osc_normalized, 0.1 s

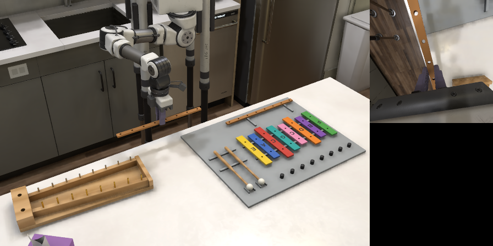R 712 -202 115, -1 -1 -100, 97 25 -1, 15. Base. Camera 1988 -445 1041, -78 21 -59, 26 97 0

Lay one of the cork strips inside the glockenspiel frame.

[0.003, -0.092, 0.000, 0.000, 0.000, 0.000, 0.84, 0.000, 0.000, 0.000]
